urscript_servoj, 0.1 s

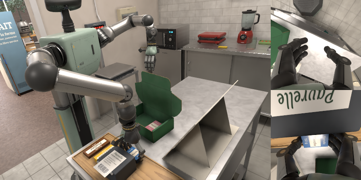R joints 99 43 -124 99 -61 2 -15, 522 -271 891, 1 0 -100, -94 34 -1, 70, tips 0 -47 145, 23 41 147, 0 41 147, -23 41 147. L joints 131 74 -120 126 -84 20 52, 401 334 1086, -1 -17 -99, 0 99 -17, 46, tips 0 33 145, 23 -31 146, 0 -31 147, -23 -31 146. Torso joints 796. Base. Camera 854 -799 1516, -42 79 -44, 90 42 -11
servoj([1.7269, 0.7435, -2.1654, 1.7308, -1.0639, 0.0295, -0.2649]) # right
rq_move(113) # right
set_thumb([0.000, -0.047, 0.145]) # right
set_index([0.023, 0.041, 0.147]) # right
set_middle([0.000, 0.041, 0.147]) # right
set_ring([-0.023, 0.041, 0.147]) # right
servoj([2.2777, 1.2885, -2.0954, 2.2048, -1.4613, 0.3523, 0.9039]) # left
rq_move(162) # left
set_thumb([0.000, 0.033, 0.145]) # left
set_index([0.023, -0.031, 0.146]) # left
set_middle([0.000, -0.031, 0.147]) # left
set_ring([-0.023, -0.031, 0.146]) # left
set_torso([0.796])
set_base([0.000, 0.000, 0.0000])

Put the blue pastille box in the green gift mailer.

servoj([1.7767, 0.7645, -2.1456, 1.7692, -1.1128, 0.0535, -0.2513]) # right
rq_move(143) # right
set_thumb([0.000, -0.036, 0.144]) # right
set_index([0.023, 0.035, 0.146]) # right
set_middle([0.000, 0.035, 0.146]) # right
set_ring([-0.023, 0.034, 0.146]) # right
servoj([2.2783, 1.2899, -2.0952, 2.2062, -1.4619, 0.3520, 0.9042]) # left
set_thumb([0.000, 0.033, 0.146]) # left
set_index([0.023, -0.030, 0.146]) # left
set_middle([0.000, -0.031, 0.146]) # left
set_base([0.000, 0.000, -0.0001])
